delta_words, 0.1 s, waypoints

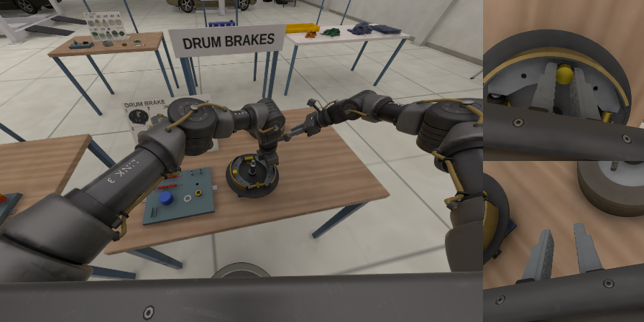R 245 509 590, -64 72 27, 39 0 92, 25. L 124 572 433, 17 99 4, 20 0 -98, 17. Base. Head -1 51. Camera 643, 0 78 63, 100 0 0

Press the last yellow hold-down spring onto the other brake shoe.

R down 1 away 2 tipaway 0 L down 18 cw 1 close 17 B500500500 E496501
